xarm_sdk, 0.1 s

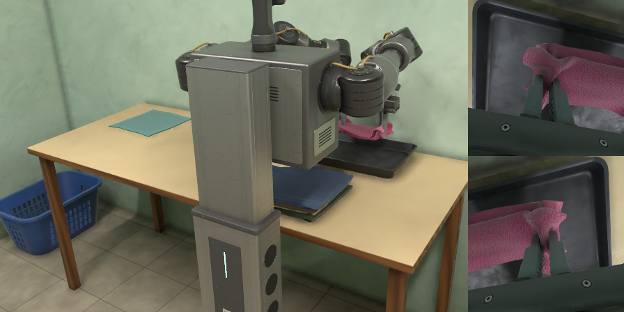R 675 -98 121, 10 0 -99, 0 -100 0, 10. L 675 65 122, 10 0 -99, -1 -100 0, 10. Base. Camera -1053 -720 797, 73 56 -39, 58 -81 -6
right.set_servo_cartesian([675.2, -97.6, 121.4, -180.0, -5.9, -0.1])
right.set_gripper_position(77)
left.set_servo_cartesian([675.5, 64.7, 122.1, 180.0, -6.0, -0.4])
left.set_gripper_position(78)
base.move(0.0, 0.0, 0.0)

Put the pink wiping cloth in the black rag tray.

right.set_servo_cartesian([675.5, -97.7, 91.8, -180.3, -5.8, -0.2])
right.set_gripper_position(23)
left.set_servo_cartesian([675.6, 64.8, 93.6, 180.1, -6.0, -0.4])
left.set_gripper_position(24)
